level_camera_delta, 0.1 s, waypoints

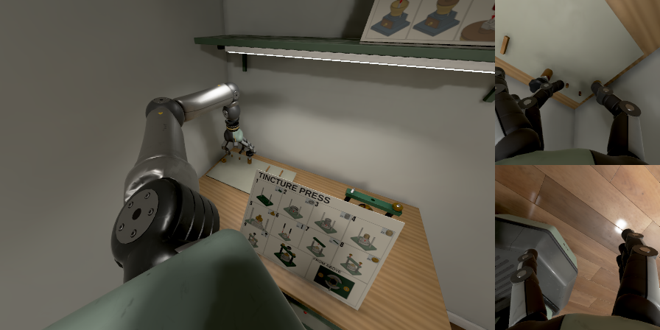R 202 1123 -374, 14 99 -6, 12 -8 -99, 126, tips 0 -75 145, 23 74 147, 0 74 147, -23 74 147. L -68 518 708, 0 100 10, -99 1 -11, 42, tips 0 31 145, 23 -102 129, 0 -29 146, -23 -99 132. Base. Head 58 41. Camera 1499, 0 65 76, 100 0 0

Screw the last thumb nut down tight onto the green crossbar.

R500500500t500500500i500500500m500500500r500500500 L470520530500441501501t500500500i500501501m500499500r500495495 B500500501 E499500
